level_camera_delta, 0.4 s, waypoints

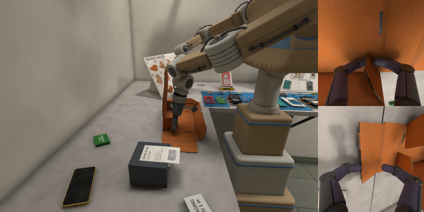R 110 378 1034, -10 92 -39, -10 -40 -91, 41, tips 0 -28 127, 0 30 131. L 57 412 718, -16 99 4, -11 2 -99, 1, tips 0 12 128, 0 -5 129. Base. Camera 412, 0 38 93, 100 1 0

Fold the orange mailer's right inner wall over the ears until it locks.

R497482480506499500490t500511499i500500500 L502507504501501500499t500490496i500513493 B500500500
